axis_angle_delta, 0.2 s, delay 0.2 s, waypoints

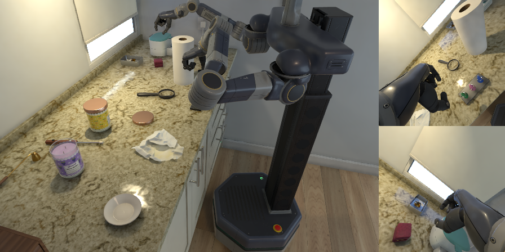R 554 -557 199, 40 -10 -91, 89 -22 41, 16, tips 15 25 124, 15 68 125, 6 44 74, -10 40 66, -21 39 60. L 379 -37 181, 0 -1 -100, -84 54 -1, 19, tips 17 -23 106, 17 -70 108, 7 -44 74, -10 -40 66, -22 -39 60. Base. Camera 423 985 678, -2 -80 -61, -100 3 -1

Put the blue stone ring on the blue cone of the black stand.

done
